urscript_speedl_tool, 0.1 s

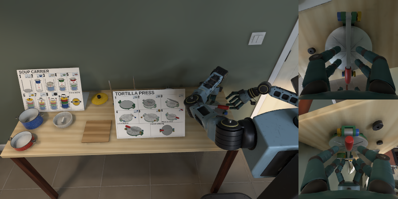R 478 975 918, -68 71 17, -23 1 -97, 42, tips 19 -29 131, 19 29 131, -19 29 131, -19 -29 131. L 349 970 947, -14 99 3, 25 0 97, 34, tips 19 25 131, 19 -25 131, -19 -25 131, -19 25 131. Base. Camera 1080, -3 71 70, 100 4 0

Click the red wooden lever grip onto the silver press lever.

speedl(in_tool([0.000, 0.003, -0.025, 0.00, 0.00, 0.00]), a=5) # right
rq_move(160) # right
set_thumb([0.000, 0.000, 0.000]) # right
set_index([0.000, 0.000, 0.000]) # right
set_middle([0.000, 0.000, 0.000]) # right
set_ring([0.000, 0.000, 0.000]) # right
speedl(in_tool([0.000, 0.000, 0.000, 0.00, 0.00, 0.00]), a=5) # left
rq_move(178) # left
set_thumb([0.000, 0.000, 0.000]) # left
set_index([0.000, 0.000, 0.000]) # left
set_middle([0.000, 0.000, 0.000]) # left
set_ring([0.000, 0.000, 0.000]) # left
set_base([0.000, 0.000, 0.00])
